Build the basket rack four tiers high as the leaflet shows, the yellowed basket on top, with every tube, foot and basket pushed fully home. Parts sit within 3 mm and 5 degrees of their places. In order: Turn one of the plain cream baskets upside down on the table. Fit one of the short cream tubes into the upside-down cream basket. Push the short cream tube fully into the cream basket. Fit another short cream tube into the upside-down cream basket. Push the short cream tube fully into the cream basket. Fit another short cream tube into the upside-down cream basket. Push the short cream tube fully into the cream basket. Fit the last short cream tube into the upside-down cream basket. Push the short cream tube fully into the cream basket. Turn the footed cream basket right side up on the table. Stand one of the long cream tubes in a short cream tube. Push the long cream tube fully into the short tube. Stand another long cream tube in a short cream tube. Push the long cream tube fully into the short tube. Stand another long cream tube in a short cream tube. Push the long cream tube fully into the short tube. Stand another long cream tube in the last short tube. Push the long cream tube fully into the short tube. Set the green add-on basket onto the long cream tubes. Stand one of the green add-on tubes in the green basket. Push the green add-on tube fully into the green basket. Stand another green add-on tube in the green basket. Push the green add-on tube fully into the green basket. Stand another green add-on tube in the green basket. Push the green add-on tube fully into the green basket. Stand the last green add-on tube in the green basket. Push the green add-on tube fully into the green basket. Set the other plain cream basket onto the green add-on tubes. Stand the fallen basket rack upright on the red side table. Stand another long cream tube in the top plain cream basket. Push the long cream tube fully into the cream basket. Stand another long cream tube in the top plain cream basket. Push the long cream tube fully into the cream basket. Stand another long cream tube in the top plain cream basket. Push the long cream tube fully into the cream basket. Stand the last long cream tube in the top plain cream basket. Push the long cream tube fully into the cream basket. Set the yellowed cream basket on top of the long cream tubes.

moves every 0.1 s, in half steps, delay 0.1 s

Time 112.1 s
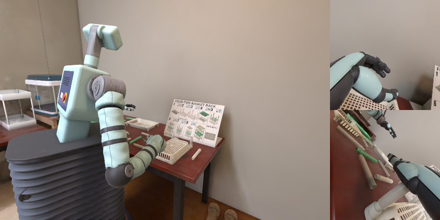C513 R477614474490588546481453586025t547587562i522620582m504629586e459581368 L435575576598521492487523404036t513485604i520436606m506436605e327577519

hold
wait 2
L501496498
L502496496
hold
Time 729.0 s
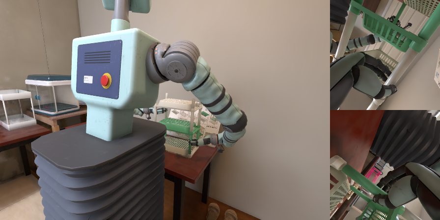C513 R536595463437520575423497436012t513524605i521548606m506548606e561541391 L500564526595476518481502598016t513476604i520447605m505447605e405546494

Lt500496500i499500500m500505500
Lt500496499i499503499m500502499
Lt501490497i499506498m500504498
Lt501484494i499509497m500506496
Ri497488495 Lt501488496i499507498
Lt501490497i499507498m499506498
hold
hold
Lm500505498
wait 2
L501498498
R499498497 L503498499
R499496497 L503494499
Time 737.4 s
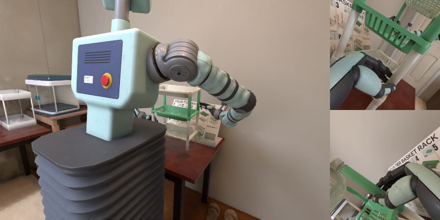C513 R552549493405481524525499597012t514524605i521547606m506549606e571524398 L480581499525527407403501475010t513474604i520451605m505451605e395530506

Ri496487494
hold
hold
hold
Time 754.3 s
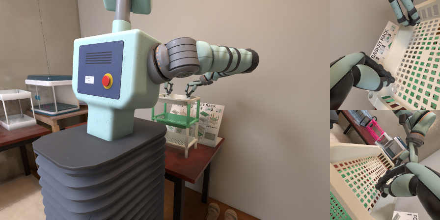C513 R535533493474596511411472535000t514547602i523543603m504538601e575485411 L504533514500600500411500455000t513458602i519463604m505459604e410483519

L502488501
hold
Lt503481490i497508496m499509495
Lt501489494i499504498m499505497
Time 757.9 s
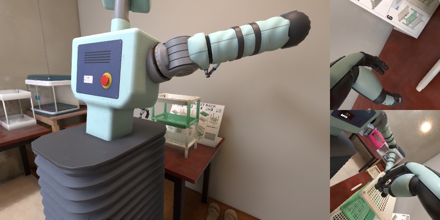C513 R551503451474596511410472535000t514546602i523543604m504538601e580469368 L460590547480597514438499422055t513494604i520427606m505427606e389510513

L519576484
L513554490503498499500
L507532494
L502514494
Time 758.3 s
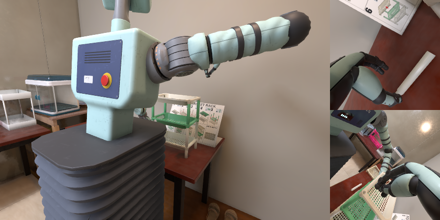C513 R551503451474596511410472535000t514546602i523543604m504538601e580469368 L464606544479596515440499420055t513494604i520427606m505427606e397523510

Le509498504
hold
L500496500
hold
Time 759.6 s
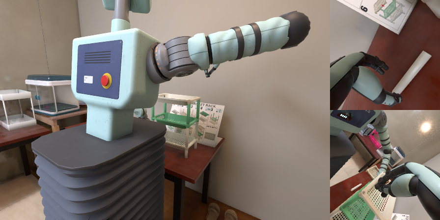C513 R551502451474596511410472535000t514546602i523543604m504538601e580469369 L465610544479596516440500420053t513493604i520427606m505428606e398524510

L499530497498500499500t500495500i500504500m500505500
Ri501500500 L501528498t500496500i500504500m500506500
L498522499t500496500i500504500m500506500
L498514499t500496500i500505500m500506500
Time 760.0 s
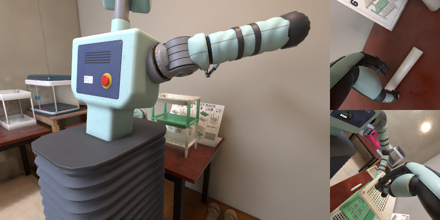C513 R551502451474596511410472535000t514546602i523543604m504538601e580469369 L465617544479597515440499420041t513487604i520432606m505435606e401528508

Ri500501500 L498506499t500496500i500505500m500506500
Lt500496500i500506500m500506500
L499498497t500496500i500506500m500506500
Lt500496500i500507500m500506500
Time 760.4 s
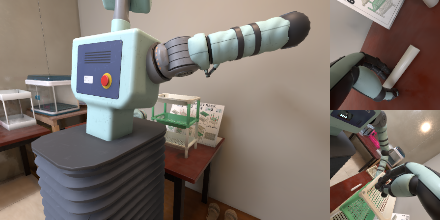C513 R551502451474596511410472535000t514546602i523543603m504538601e580469368 L465619544479597515440499420030t513483604i520438606m505443606e402530507

Lt500496500i500507500m500506500
Lt500496500i500507499m500506499
Lt500496500i500507499m500506499
Lt500495500i500506500m500506500
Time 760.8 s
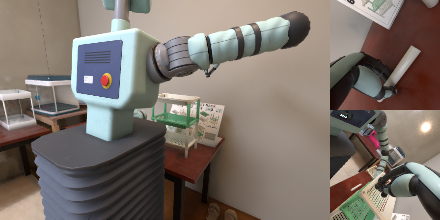C513 R551502451474596511410472535000t514546602i523543603m504538601e580469369 L465619544479597515440499420018t513479605i520447605m505450605e402530507

Lt499500500m501500500
L498490499i500505500
L498482499t500497500i500502500m500503499
L498468499t501490498i499503499m499506498
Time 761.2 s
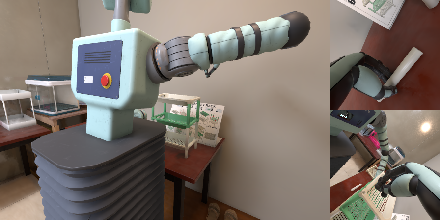C513 R551503451474596511410472535000t514546602i523543603m504538601e580469369 L465618544479597515440499420015t512479605i520452606m506450606e401529507

L498458499t502484496i499504498m499508497
L500456500t502482494i498507497m499508496
L500460500
L499476497t501483495i498508497m500509496
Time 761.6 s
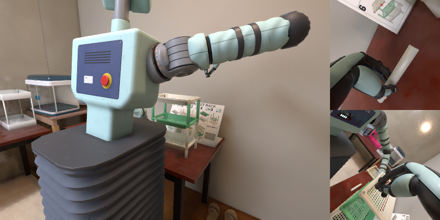C513 R551502451474596511410472535000t514546602i523543603m504538601e580469369 L465610544479597515440500420012t513476604i520451606m505452606e398525509

L498490499i499509497
hold
hold
Rt495495501i501501500m500503501
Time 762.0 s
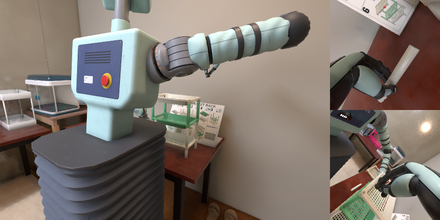C513 R551503451474596511410472535000t514546602i523543603m504538601e580469369 L465608544479597515440499420012t513476605i520452606m506452606e397524510

Rt505495501i503509502m499507502
Rt523506494i505533503m501531510
Rt533518483i505558493m501564504
Rt529531471i501564477m500575485
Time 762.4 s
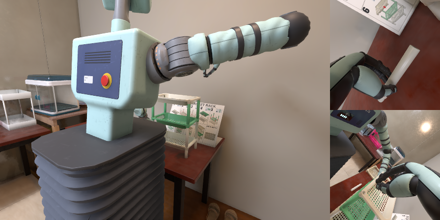C513 R551502451474596511410472535001t528547600i528564607m504558609e580469369 L465608544479597515440499420012t513477605i521452606m506452606e397524510

Rt507535466i496544476m499558475
Rt500525474i498522483
Rt497514484i496507493
Rt501504494i497503497m500503496
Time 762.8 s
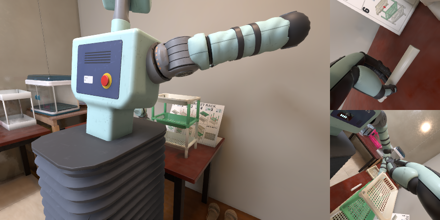C513 R551502451474596511410472535027t546584565i527620583m504627588e580469369 L465608544479597515440499420012t513477605i521452606m506452606e397524510

R498498499t498502500i497502498 L501494498501500498500
R492498508507502503500t499501501 L503482497496496494500e502488505
R485498520514504508500t499500501i499502498 L508468497491492490500e496480509
R476498531521506511500t500501500 L513450495487488484500e489474511
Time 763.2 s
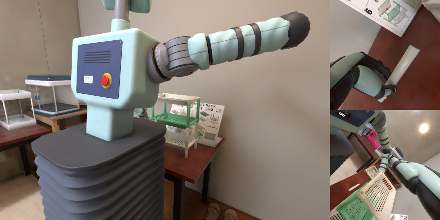C513 R550503453472595514411469535025t545587563i524621581m504629585e580469368 L466605544482598513441500419012t513477605i521452606m506452606e397523510

R470500542526510515500 L520438493481484477500
R468500547529514519500t501500499 L522432494480484475500
R465502548529514519500 L520430493480484475500
R464502550527516518500t501500500 L520430493478484474500
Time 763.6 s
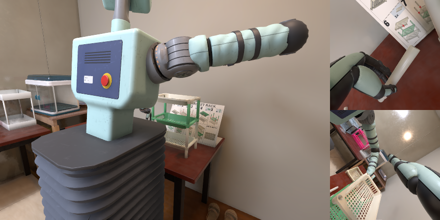C513 R544503463463587534419452534025t546587562i523622581m504629585e581473370 L471592542498600498451498413012t513477605i521452606m506452606e393516512

R464502550525520519500 L521430491478484474500
R463502552521522522500 L521430491480486475500
R461502553519524523500 L521430491480486475500e489468506
R460502555515528521500 L523430492478488474500
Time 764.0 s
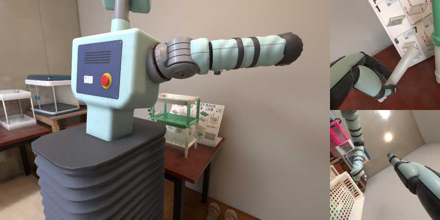C513 R536504476458573553433435536025t547587562i523622581m504629585e583481374 L476577540519597484460493408012t513477605i521452606m506452606e389510513

R462502556511528520500 L523430492478490474500
R459500557507530520500 L523430492479488472500
R457500556505532519500 L523428492479488472500
R457500556501532518500 L522428489477492471500
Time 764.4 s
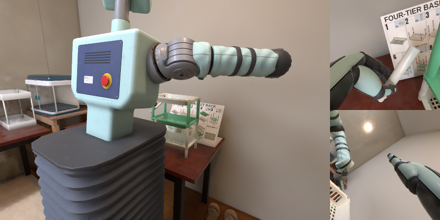C513 R527504489460563566452424544025t547587562i523622581m504629585e583490382 L482562538540587472467485407012t513477605i521452606m506452606e386504514

R458498559498532516500 L522428489477492471500
R458498560493532512500 L524426488479492472500
R458498560489532511500 L526426489479494472500
R458496560485532509500 L526428489479494472500
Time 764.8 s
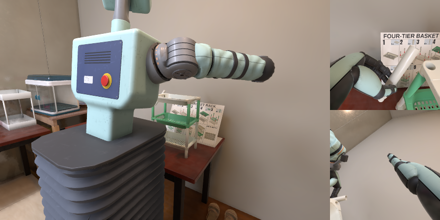C513 R517505505471563572476422558025t547587562i523622581m504629585e579494400 L489543535562568461468476408012t513477605i521452606m506452606e383498513

R456496560482532506500 L526426489480494470500
R457496558480530502500 L526424489480496470500
R459496557478528500500 L525426487479498472500
R459496557476526496500 L525434487481498473500e506494502
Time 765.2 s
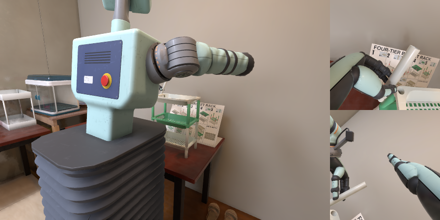C513 R510506517482572568491430571025t547587563i523621581m504629585e573490415 L495529534575549455466470411012t513477605i521452606m506452606e382497513

R459496557474524494500 L524446490483500473500
R463494554473522491500 L518468492487500479500
R465494548476520490500 L512492492492500488500t502483495m499510495
R474494537482514492500 L507504494496500494500
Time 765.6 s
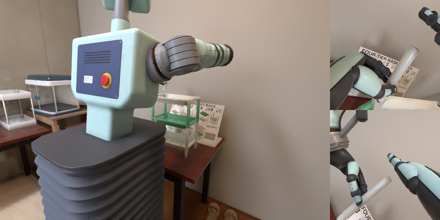C513 R502506529497584554501446584025t547587563i523621581m504629585e559480432 L500519532581531451461465415012t513477605i521452606m506452606e383497514

R483494521487508495500 L504506495497500497500
R493494506
L502498494
hold
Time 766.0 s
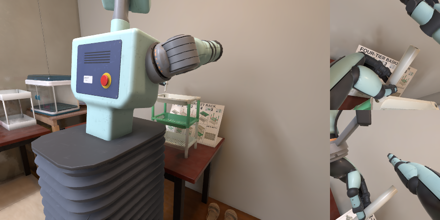C513 R498506533502588547504453588025t547587563i523621581m504629585e550475439 L500521532582528450460465415012t513477605i521452605m507452606e384499514

R501496498
hold
hold
hold
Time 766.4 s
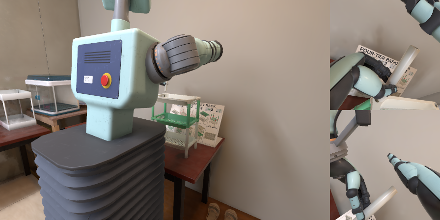C513 R498506534502588547504453588025t547587563i523621581m504629585e550475439 L500521532582528450460465415012t513477605i521452605m507452606e384499514

R502496494 L500496494
hold
L502498494
R502496496
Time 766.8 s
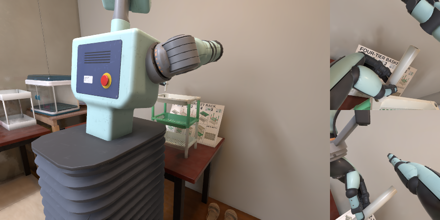C513 R499506533502588547504453588025t547587563i523621581m504629585e550475439 L500521531582528450460465415012t513477605i521452605m507452606e384499514

hold
L500496496
L500500496
L497506497499498502500
L497510497
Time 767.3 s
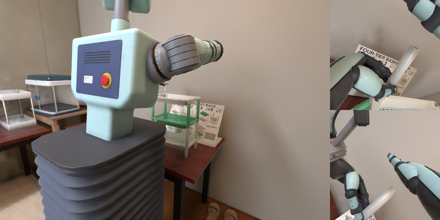C513 R499506533502588547504453588025t547587563i523621581m504629585e550475439 L500522531582528450461464415012t513477605i521452605m507452606e383499513

L500510496
L503506499
L504502502
R500500496 L504500502
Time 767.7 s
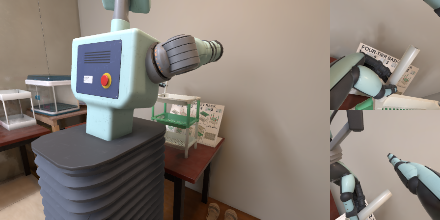C513 R499506533502588547504453588025t547587563i523621581m504629585e550475439 L500524532582528451461464415012t513477605i521452605m507452606e384500513

R500506496 L504498502
R500512496e496506505 L501496498508500497500
R500516496e496506505 L498494490519500491500t503483495i498507497m498510495
R500518496 L495494485527500487500
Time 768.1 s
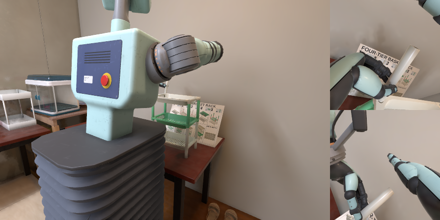C513 R499508533502588547504453588025t547587563i523621581m504629585e550476439 L501524532582528451461466414012t514477605i521452605m507453606e384501513

R500520496 L496494483529500486500
R501518498 L496496483529500486500
R501518498 L496498483527500487500
R500516496 L495502485519500491500t499483495m498508496
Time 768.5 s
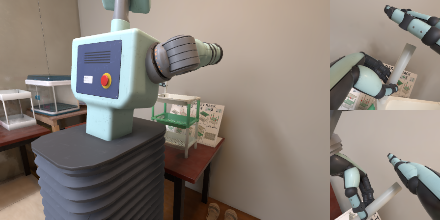C513 R499513533502588547504453588025t547587563i523621581m504629585e550479439 L500524530585530458459489410012t516477605i520451605m506454605e381508511

R500510496 L496504490511500494500
R501504498 L499504491505500498500
hold
hold
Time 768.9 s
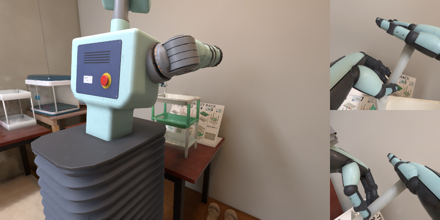C513 R499516533502588547504453588025t547587563i523621581m504629585e550481439 L499524528587530461459501409012t516476605i520451605m505453605e379514508

Lt497484495i498509497
hold
R502482496 L501496498
R502454496 L503482499497500503500
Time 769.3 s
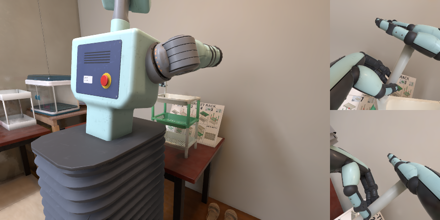C513 R499516533502588547504453588025t547587563i523621581m504629585e550481439 L499524529587530461459501409011t516476605i520451606m505453605e379514508

R500450496 L504478500489502506500
R500472496 L504484502482504512500
L503492503477504514500
L502496505476502516500t498484495i499508497
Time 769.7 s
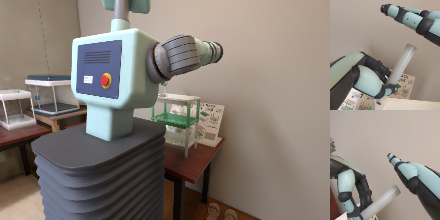C513 R499508533502588547504453588025t547587563i523621581m504629585e550476439 L499521529585531457457492410012t514476605i520451605m504453605e380506511

L501498507479502513500e516450513
L503496503485502509500
L503496499492500508500
R500496496
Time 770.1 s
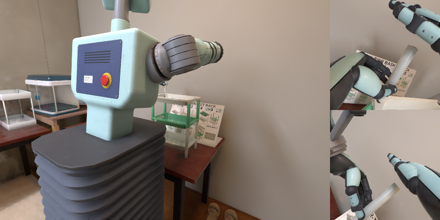C513 R499508533502588547504453588025t547587563i523621581m504629585e550476439 L500521531581531451457474413012t513477605i520452605m504453605e383496513

L500496496
hold
hold
L503502497491498505500
